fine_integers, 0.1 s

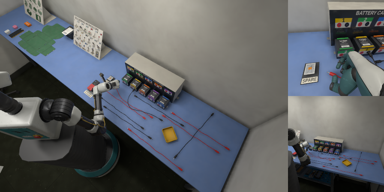R 444 -344 62, 44 31 -84, 42 -90 -11, 11, tips 17 29 106, 17 65 108, 6 44 74, -10 40 66, -22 39 60. Base. Camera -332 -622 1207, 49 0 -87, -4 -100 -3
44366,-34443,6246,-27647,-5592,-7549,1069,1701,2876,10599,1740,6536,10797,606,4354,7401,-995,3985,6596,-2168,3892,5973,0,0,0

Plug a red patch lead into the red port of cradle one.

44598,-35461,4644,-29111,-5369,-6702,1056,1702,2869,10600,1733,6492,10788,575,4353,7402,-999,3979,6599,-2145,3889,5969,-7,-5,1
